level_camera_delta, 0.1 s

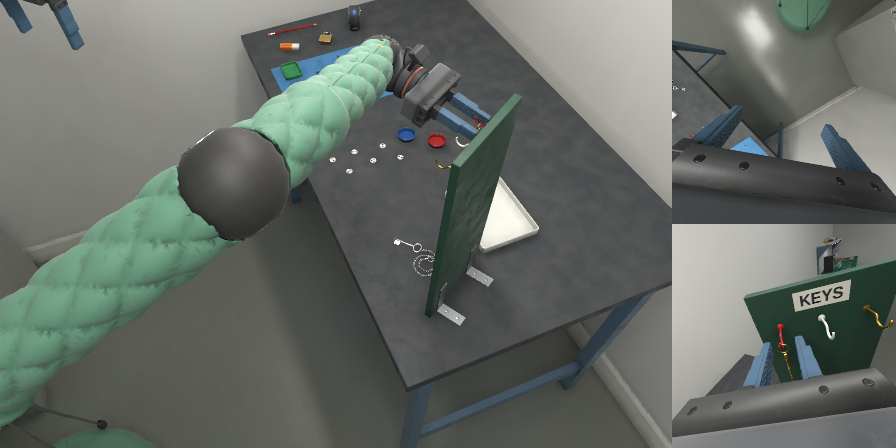R 207 647 680, 76 21 -61, -62 0 -78, 32. L -508 512 798, 0 100 0, -89 0 45, 110. Camera 1063, -4 80 59, 100 5 0

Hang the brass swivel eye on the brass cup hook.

R500501500500500500476 L501500500500500500500
